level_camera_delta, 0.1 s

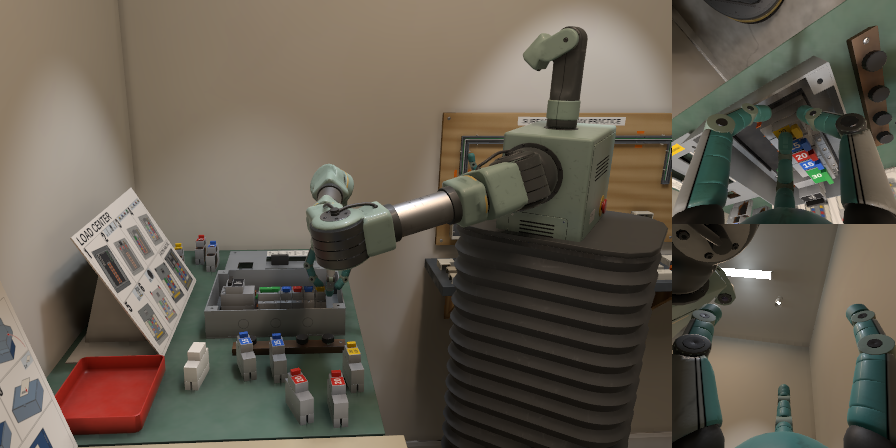R 441 259 1513, -8 -99 -13, -51 -8 85, 142, tips 0 -82 147, 71 41 147, -71 41 147. L -12 514 1231, -2 100 2, 7 2 -100, 32, tips 0 25 146, 22 -13 147, -19 -9 142. Base. Camera 604, 0 29 96, 100 -1 0

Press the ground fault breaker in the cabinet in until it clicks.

R499500500500500500500t500500500i500500500m500500500 L503512497498500498507t500500499i500501500m493492507 B500500500
